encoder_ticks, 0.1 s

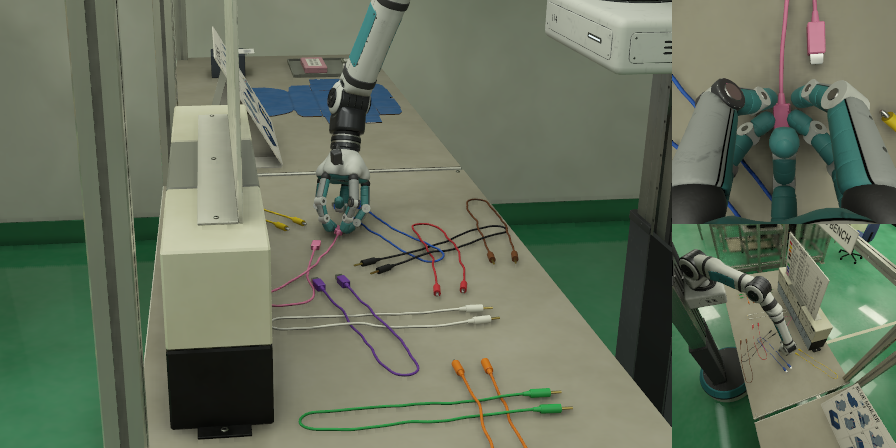R joints 45 85 71 36 45 -5, 493 -280 17, 14 45 -88, 36 -85 -38, 21, tips 0 -24 146, 23 -8 147, 9 6 143, 13 -17 94, -15 -7 145. Torso joints 970. Base. Camera 724 1569 716, -11 -93 -35, -99 12 0
2556,3011,2854,2462,2556,1996,21,0,-24,146,23,-8,147,9,6,143,13,-17,94,-15,-7,145,970,0,0,2048

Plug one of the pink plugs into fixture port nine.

2557,2993,2873,2463,2554,1994,7,0,-24,146,24,-7,146,-2,-1,135,13,-17,94,-4,0,139,970,0,0,2048
